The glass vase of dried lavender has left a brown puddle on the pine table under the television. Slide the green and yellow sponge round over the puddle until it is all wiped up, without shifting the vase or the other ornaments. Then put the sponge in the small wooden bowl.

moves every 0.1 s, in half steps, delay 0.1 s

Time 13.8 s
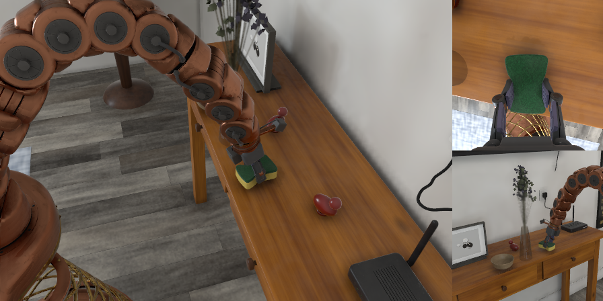C543 R516689434523595520550506413044e462582416

R422466516
R437474509e470482515
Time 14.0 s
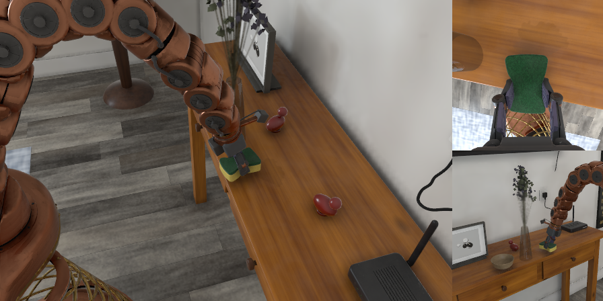C543 R509686436524595520550505413044e454577417

R454480502e480490516
R469486497e490496512
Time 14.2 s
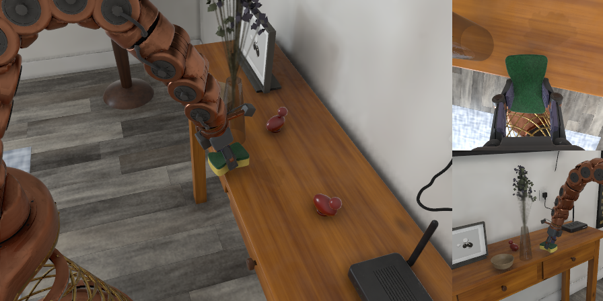C543 R500683439524595519550505413044e449573418

R487490494e502502512
hold
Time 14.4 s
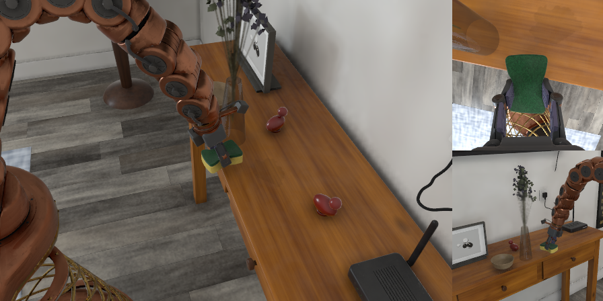C543 R497681440523595519550505413044e446572417

hold
hold
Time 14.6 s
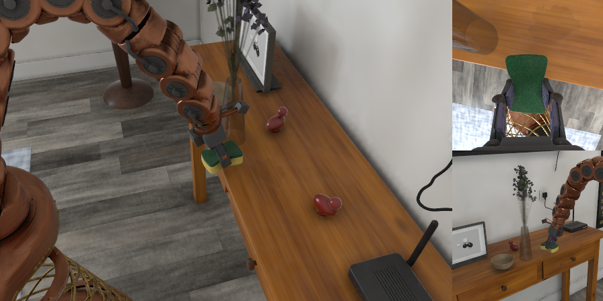C543 R497681438523596519550506413044e446571416

hold
hold
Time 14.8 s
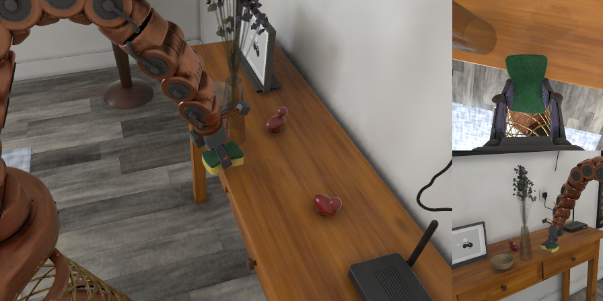C543 R498681438522596519550506413044e446571417

hold
R493500507
